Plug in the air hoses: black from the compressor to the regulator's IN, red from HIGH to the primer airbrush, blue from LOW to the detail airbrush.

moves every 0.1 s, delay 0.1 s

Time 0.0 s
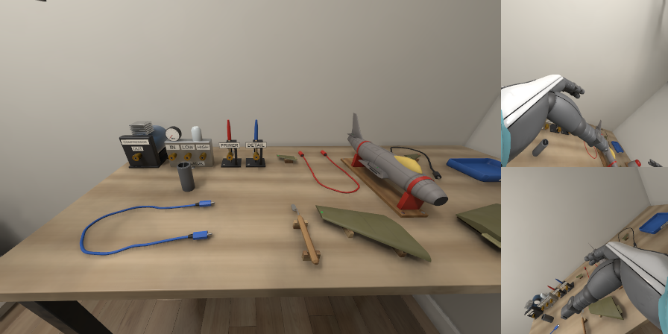C530 R583500286413517547550517585096t515488623i521606624m504606625e634556230 L434481311600504509508508401096t515512623i521394624m504394625e372549259 E505530

hold
R500499500 L500499500
R500496499e500495495 L500496499e501497500
R500492498 L500492498e502493501
R500488497e500487491 L500488497e502489499
R500486499e500484490 L500485499e502486499
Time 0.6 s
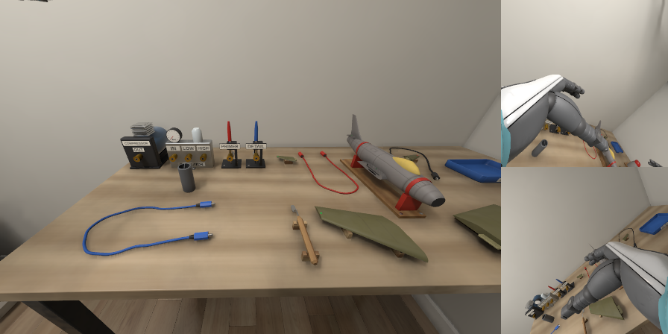C530 R583500287413517547550517585096t515488623i521606624m504606625e634555229 L434481312600504508508508401096t515512623i521394624m504394625e373549261 E505530

R500481499501500500500e500480488 L500481499501500500500e502482498
R500478499e500476487 L500478499e503480499
R500476500e501472485 L500475499e505477501
R500475500e501471485 L500475499e505477501
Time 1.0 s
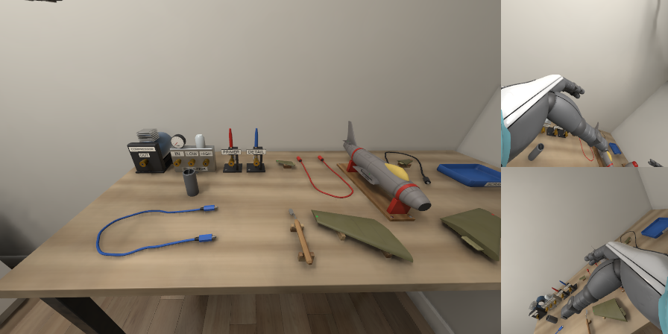C530 R584499291413517547549517585096t515488623i521606624m504606625e635553227 L434480316600504508508509401096t515512623i521394624m504394625e375548265 E505530

R500478499e500474488 L500479500e504479499
R500479500e499476490 L500479500e503480498
R500479500e499477492 L500479500e503480497
R500479500e499477493 L500479500e503479496
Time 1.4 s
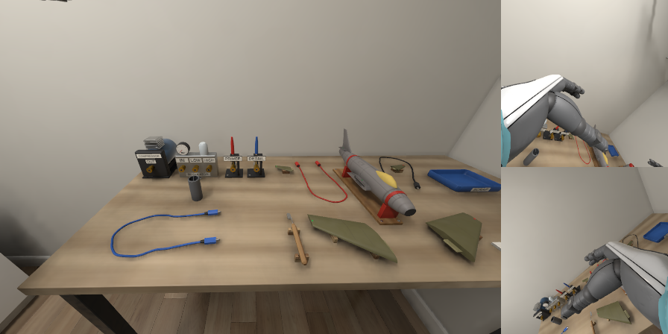C530 R584498295413517547549517585096t515488623i521606624m504606625e635551227 L435479320600504508508509401096t515512623i521394624m504394625e377547270 E505530

R500479500e499478494 L500480500e502479495
R500479500e499477495 L500479500e503479497
R500481500e499480496 L500481500e503481497
R500480500e498479496 L500480500e503480497
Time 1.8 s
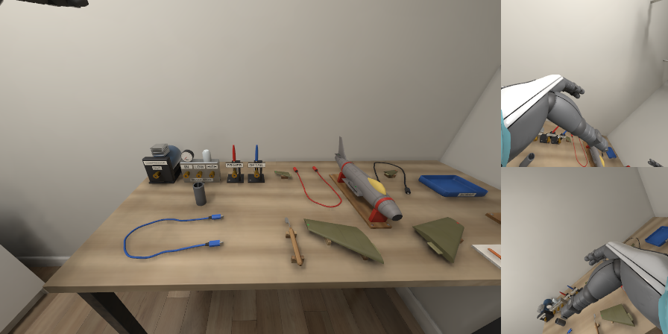C530 R585498300413517547549517585096t515488623i521606624m504606625e635551230 L435479325600504508508509401096t515512623i521394624m504394625e379548273 E505530

R500478500e498477496 L500478500e503478496
R500476500e498476497 L500476500e503476497
R500480500e498479498 L500480500e502479496
R500480500e498480499 L500480501e503479497
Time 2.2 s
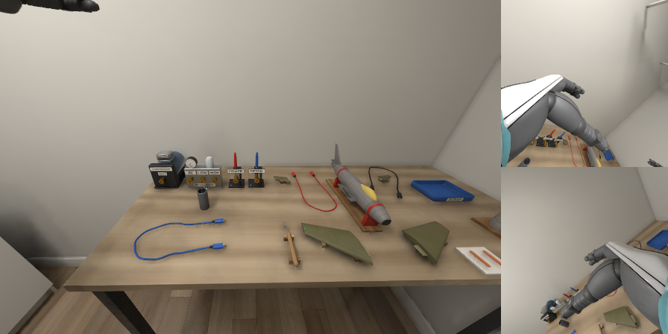C530 R585499305413517547549517585096t515488623i521606624m504606625e635551234 L436480330600504508508509401096t515512623i521394624m504394625e381548276 E505530

R500479500e498479498 L500479501e503479497
R500479500e498478498 L500479500e503479497
R500480501e498480498 L500481500e503480497
R500479501e498478499 L500479501e503478497
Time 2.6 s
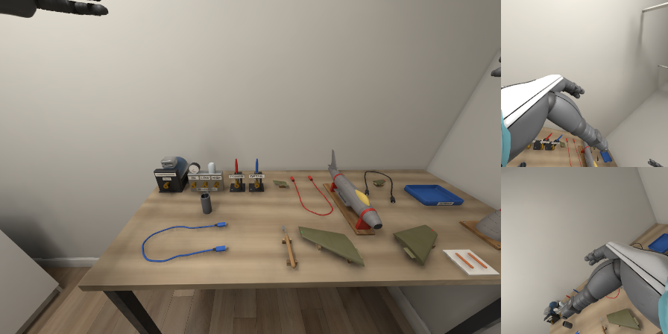C530 R585499309413517547549517585096t515488623i521606624m504606625e635551237 L436480334600504508508509401096t515512623i521394624m504394625e382548279 E505530

R500479501e498479499 L500478501e503478498
R500481500e498481499 L500480500e503480498
R500481500e498481498 L500482500e502481497
R500481500e498480498 L500482500e502480496
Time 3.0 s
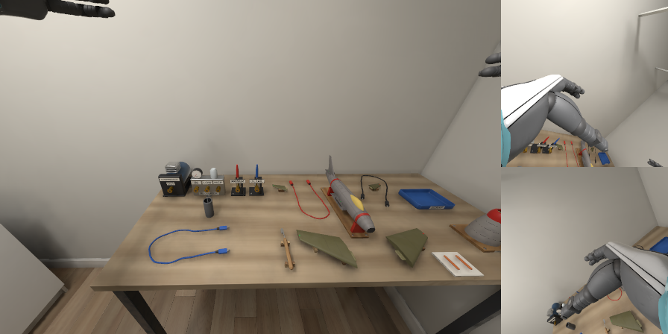C530 R586500313413517547549517585096t515488623i521606624m504606625e634551240 L436480338600504508508509401096t515512623i521394624m504394625e384548282 E505530

R500478500e498478500 L500478500e503477498
R500481501e498481499 L500481501e503480498
R500480501e498480500 L500480501e503479498
R500480501e498480499 L500480501e503479498
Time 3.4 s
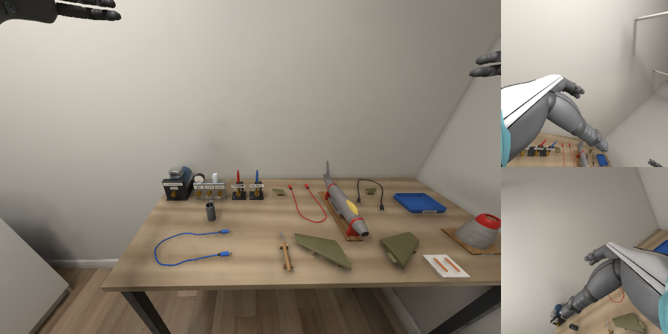C530 R586500317413517547549517585096t515488623i521606624m504606625e634552243 L437481341600504508508509401096t515512623i521394624m504394625e385548284 E505530

R500479500e498479499 L500479500e503478498
R500479500e498478499 L501479501e503478498
R500479500e498478499 L500479501e503478498
R500479501e498478499 L500480501e503478498
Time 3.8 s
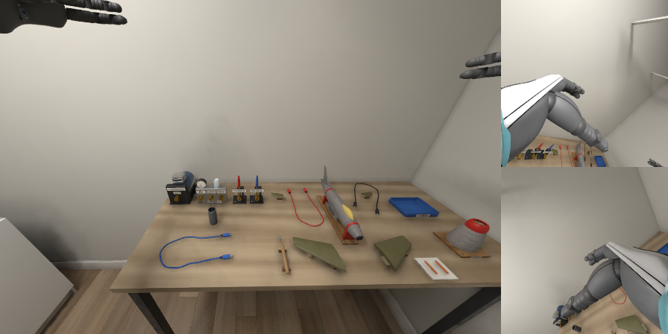C530 R586500320413517547549517585096t515488623i521606624m504606625e633552246 L437481345600504508508509401096t515512623i521394624m504394625e387548287 E505530

R500477501e498476500 L500477501e503476498
R500479501e498478499 L500478500e503477499
R501478501e498478500 L500478500e504477499
R500478501499500500500e498477499 L500479501499500500500e503477499
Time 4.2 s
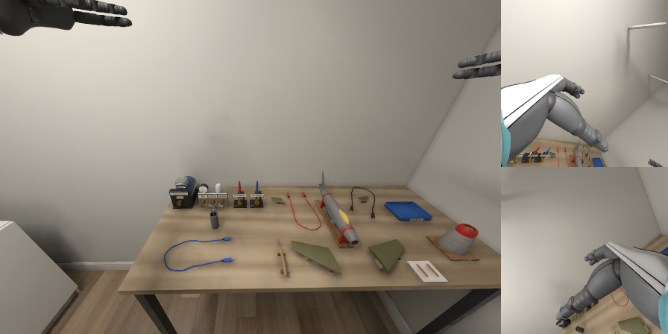C530 R587501323413517547549517585096t515488623i521606624m504606625e632552249 L437482348600504508508509401096t515512623i521394624m504394625e389548289 E505530

R500480500e499478497 L500480501e502478498
R500484500e500481495 L500484501e501482498
R500487501e500486497 L500487501e502486499
R500491501e499491500 L500491501e502491500
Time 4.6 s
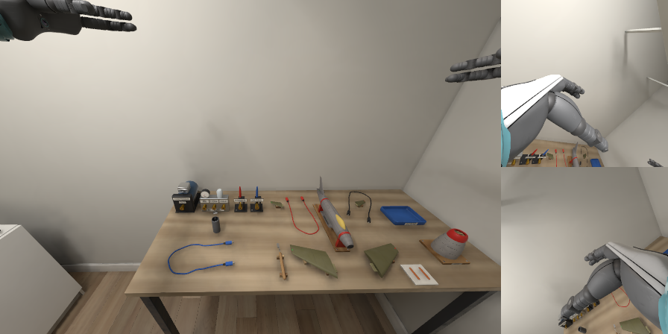C530 R587502325413517547549517585096t515488623i521606624m504606625e632553250 L438483350600504508508508401096t515512623i521394624m504394625e390549291 E505530

R500494501e499495501 L500494501e503496501
hold
R500499500
hold
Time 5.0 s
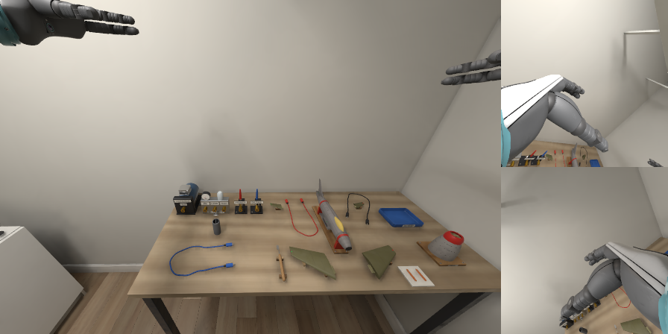C530 R587503326413517547549518585096t515488623i521606624m504606625e632555250 L438484351600504508508508401096t515512623i521394624m504394625e390551292 E505530

hold
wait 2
Li499500500m500508500
Li497500500m500530494
Li495500500m501553474
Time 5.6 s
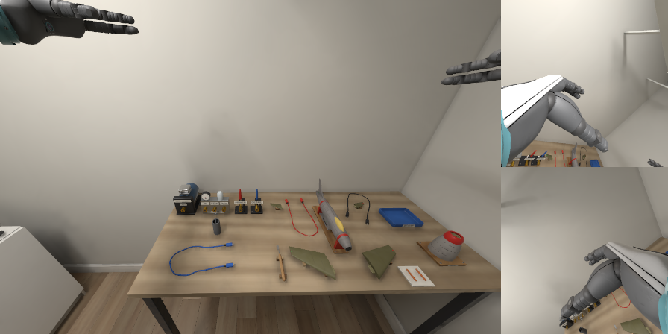C530 R587503326413517547549518585096t515488623i521606624m504606625e632555250 L438484351600504508508508401096t515512623i520394624m504405625e390551292 E505530

Li495500500m502552453
Lm502531457
Lm501510474
hold
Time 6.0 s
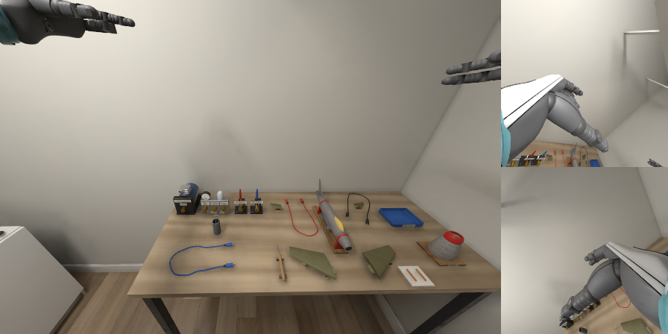C530 R587503326413517547549518585096t515488623i521606624m504606625e632555250 L438484351600504508508508401072t515512623i515395624m506456577e390551292 E505530

hold
Lm500500499
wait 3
R499512504501500498500 L499513500500501503500t500497501i500509502
R498525508502500496500 L498528501501502506500t500491502i500514502
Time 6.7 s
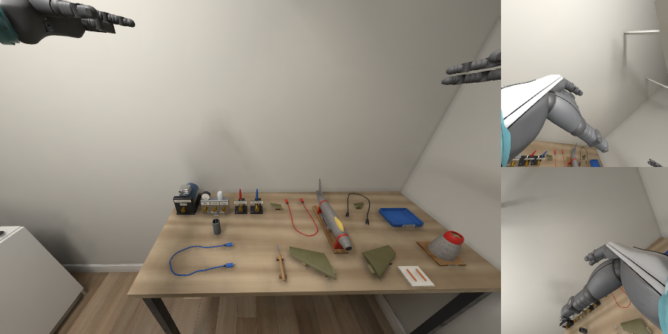C530 R587506327414519547550516585096t515488623i521606624m504606625e632555250 L437487351599507507507508401068t515511623i515399625m506456574e390552291 E505530

R498540513504499492500 L496543501502504510500t500489501i500516497
R499549515506499489500 L495552501503507514500t500489500i500512493
R503556514507500486500 L494557501504508518500t500491498i500511486
R507557512508502484500e501525474 L494558501505509520500t500491493i501511485
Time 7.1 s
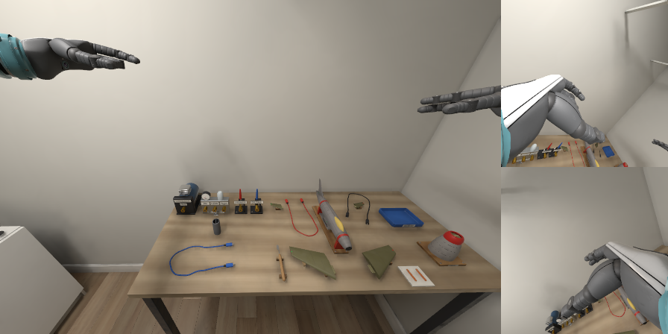C530 R587524332417527548550502586096t515488623i521606624m504606625e634564241 L436507351597524501497513401047t515498624i515416618m506456574e387560287 E505530

R511557509507506484500e498528476 L495557500506509521500t500488486i501510490
R513558506506510484500e494532478 L496556500507510521500t500489484i501510495
R515557502501514486500e491532481 L496555500509510522500t500490488i501509499
R516557499497516489500e489531483 L496555500510510523500t501489494i501508500
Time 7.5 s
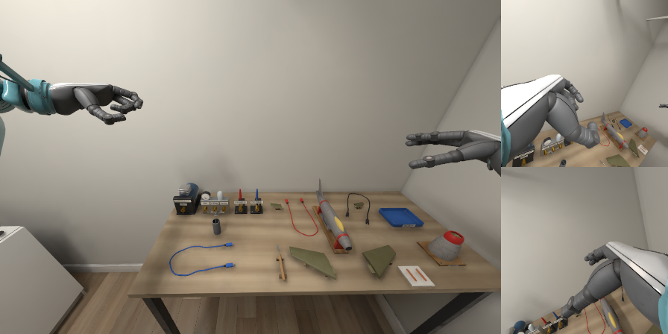C530 R593548335431540561559483579096t515488623i521606624m504606625e632577231 L433532351585552492479520404026t516484608i517430608m506456574e386566284 E505530

R517556497492517491500 L497555500511511524500t501489498
R517555495489517492500 L498554500512512523500t502489499i501504500
R518554492487516494500 L497553500513511523500
R518554489486515495500 L497554499514511522500t500501500i501504499
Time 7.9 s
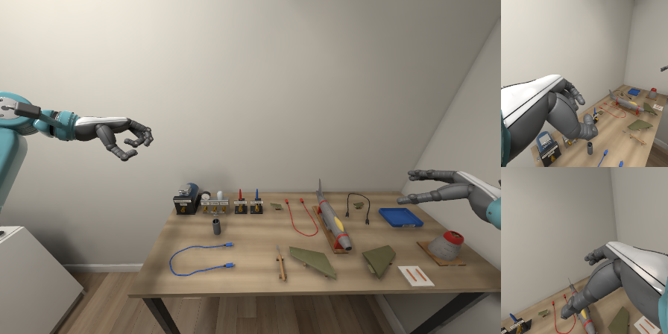C530 R601572334452556568575485565096t515488623i521606624m504606625e627587225 L431556351561579492457525413011t518472606i518435608m506456574e385572281 E505530

R517553486486513496500 L497554498515512522500t500496497i502511495m500500498
R515552484487510496500e494508484 L498554498516513521500t500501500i499500500m500501500
R513546483489508497500e495507482 L497554498517513520500t500497500m500500501
R511538484491506498500 L497554497517512519500m500500501
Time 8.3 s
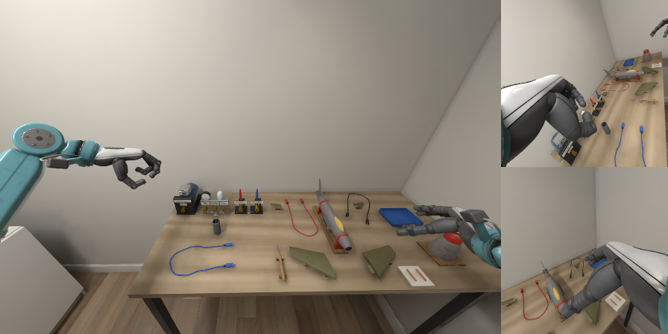C530 R608596326467571562584492553096t515488623i521606624m504606625e625591218 L428582350531595505432526431008t517470606i518437607m506457574e383578275 E505530

R508529487494504499500 L497555497518513518500t500499501i500498501
R506521490496503499500 L497556497518513518500
R504512495 L497557497518513517500
R501504498499500500500 L496557497519513515500
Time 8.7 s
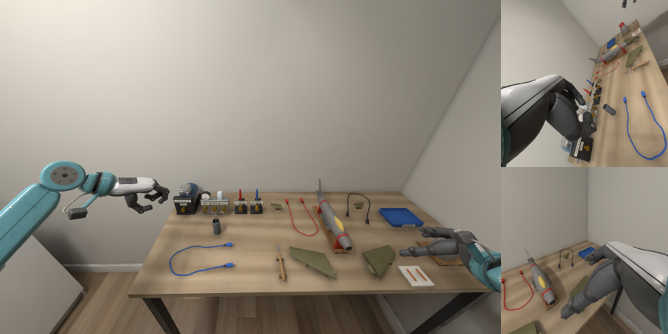C530 R611603323470574560586494551096t515488623i521606624m504606625e622594214 L427603350512596524417523449008t517470606i518436608m506456574e382586265 E505530

R500500500 L495558497519514514500
L495560497518514513500
L495561498517513512500
L495561498516512511500
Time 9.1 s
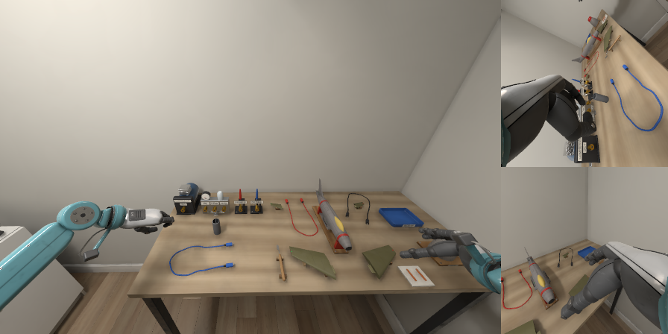C530 R611603323469574560586494551096t515488623i521606624m504606625e622594214 L424627350502588547405517472008t518470606i518436608m506456574e384596255 E505530

L495561498515511510500
L495560499514511509500
L496554500511509508500
L496545501509507506500
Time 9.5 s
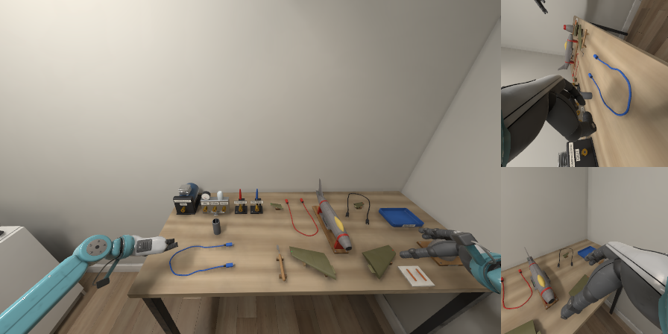C530 R611603323469574560586494551096t515488623i521606624m504606625e622594214 L422652350500577563401508489008t518470606i518436608m506456574e391605250 E505530

L497534501
L498523502502502502500
L500512502501501501500
hold
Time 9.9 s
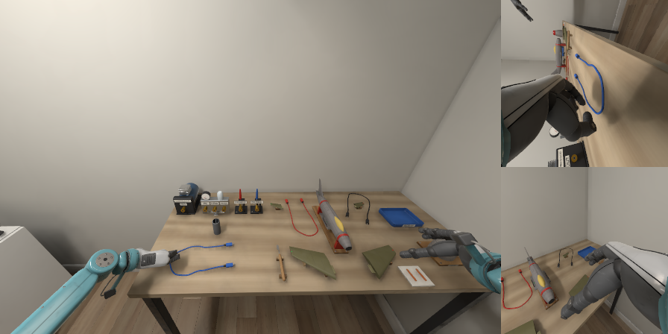C530 R611603323469574560586494551096t515488623i521606624m504606625e622594214 L421662351500574567400506494008t518470606i518436608m506456574e396609251 E505530

hold
hold
hold
L499504502
L499508503
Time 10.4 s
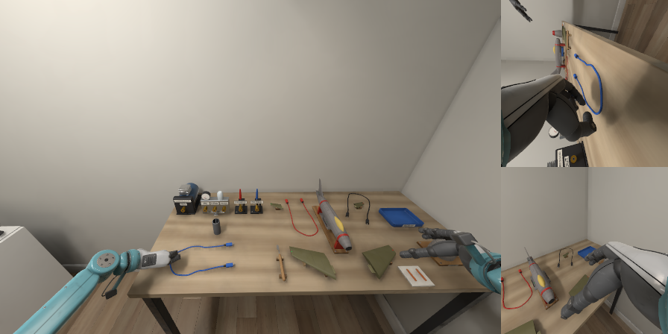C530 R611603323469574560586494551096t515488623i521606624m504606625e622594214 L421663351500574567400506494008t518470606i518436608m506456574e396609252 E505530

L500510504
L500510503
L500510503
L500510502
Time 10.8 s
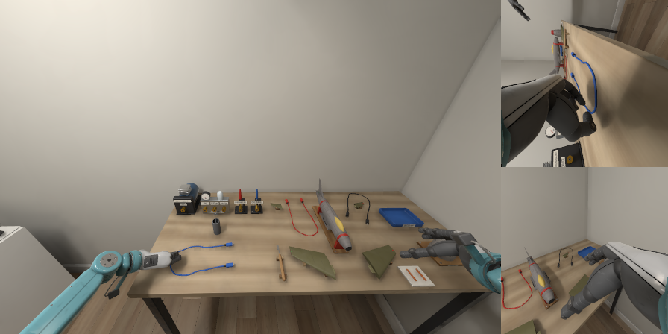C530 R611603323469574560586494551096t515488623i521606624m504606625e622594214 L421667352500574567400506494008t518470606i518436608m506456574e399610254 E505530

L500509501
L500507500t500497500i500503500
L500504500t500495500i500505500
L500503500i500505500
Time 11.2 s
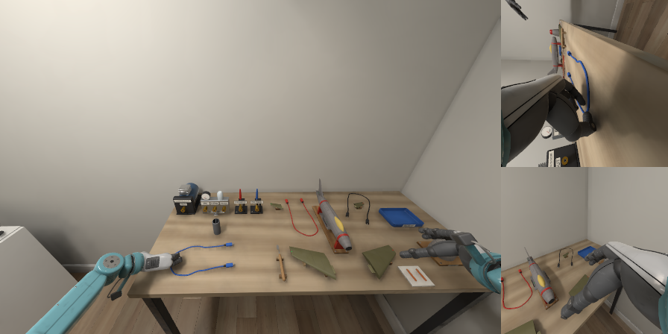C530 R611603323469574560586494551096t515488623i521606624m504606625e622594214 L421670353500574567400506494006t517468606i518438608m506457574e401611255 E505530

Li501505500
Li501505500
Lt501499500i501505500
Lt501498500i501505500
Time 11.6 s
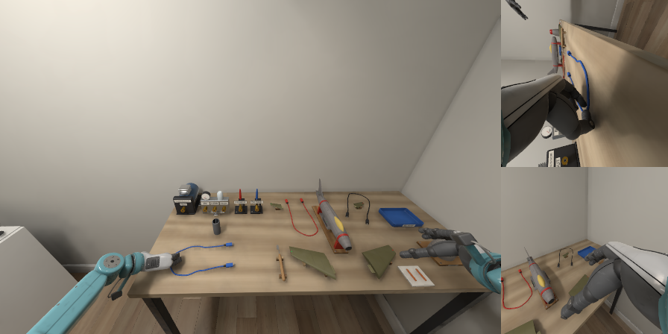C530 R611603323469574560586494551096t515488623i521606624m504606625e622594214 L421670353500574567400506494000t517465606i519443608m506457574e401611255 E505530

Lt500497500i500505500
Lt500497500i500505500
Lt500497500i500505499
Lt501496500i501505499
